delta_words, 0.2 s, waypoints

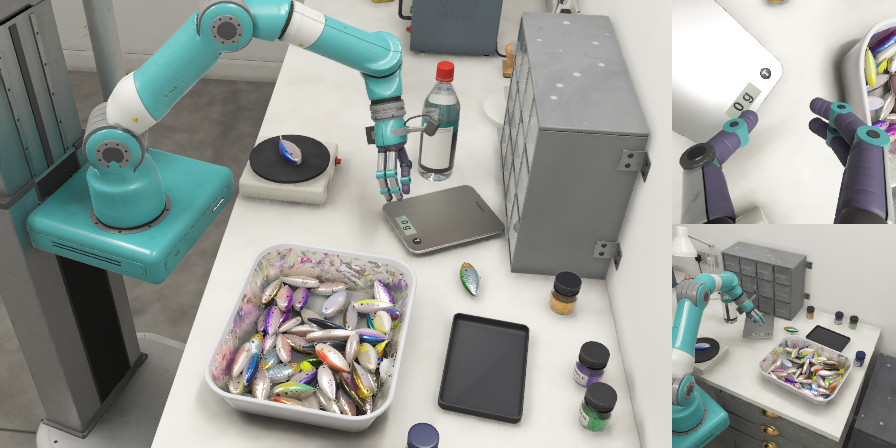R 113 829 1086, 16 86 -48, -44 -38 -82, 41, tips 0 -29 122, 10 27 123, -10 27 123. Camera 936, 0 64 77, 100 0 0

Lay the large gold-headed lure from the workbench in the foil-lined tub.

R right 33 down 5 near 27 tipnear 2 cw 12 tipright 9 open 1t500500500i500501500m500500500
